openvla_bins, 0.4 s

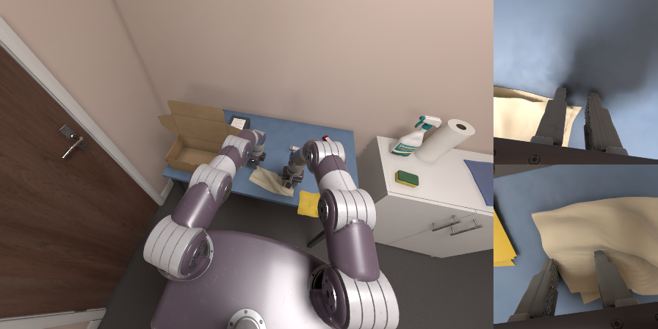R 220 102 977, 0 57 82, -97 -20 14, 44. L 51 3 1044, 1 56 83, 41 -76 51, 25. Base. Camera 1678, 0 -57 -82

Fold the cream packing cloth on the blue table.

121 116 110 128 130 133 140 120 124 108 128 118 116 81 128 128 128
